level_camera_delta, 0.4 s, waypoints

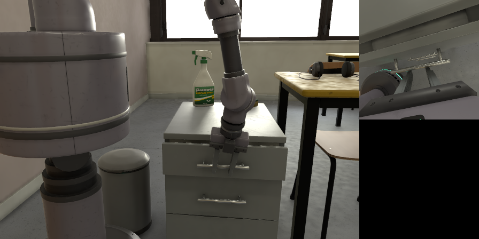R 133 407 872, -10 96 27, 98 14 -12, 41. Camera 430, 0 26 96, 100 1 0

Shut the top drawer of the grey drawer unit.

R504500534501500500499
